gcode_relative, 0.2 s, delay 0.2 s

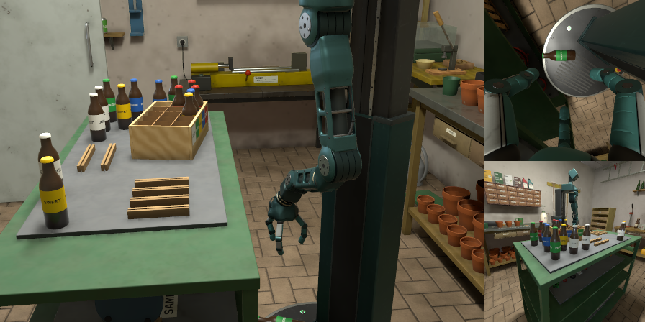R 39 -170 598, -4 5 -100, -6 100 5, 92, tips 0 -55 153, 47 27 153, -47 27 153. Base. Camera 1006 855 1422, -57 -74 -36, -79 62 -1

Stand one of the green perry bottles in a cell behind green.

G91 G1 X0.1 Y0.0 Z-17.6 A0.0 B0.0 C0.0 S92.1
